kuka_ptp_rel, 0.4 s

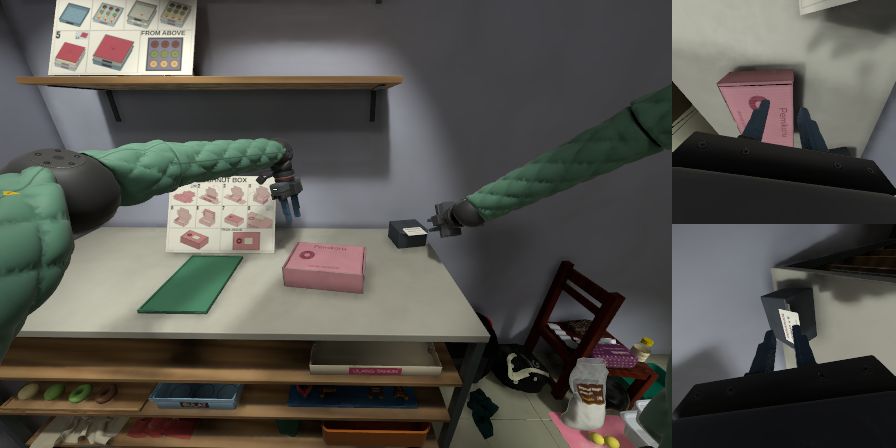R joints -17 130 -16 112 12 -18 33, 761 -673 128, 80 -17 -58, -56 12 -82, 24. L joints 106 -3 -108 51 124 -86 -88, 920 -208 178, -13 -11 -99, 67 -74 -1, 40. Torso joints 546. Base. Camera 147 -42 509, 84 -35 -42, -39 -92 0

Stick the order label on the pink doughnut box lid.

R: PTP_REL {A1 -6.08, A2 -2.26, A3 4.60, A4 -2.76, A5 -0.56, A6 -1.83, A7 -0.38}
L: PTP_REL {A1 0.01, A2 0.06, A3 0.00, A4 0.09, A5 -0.01, A6 0.04, A7 0.02}
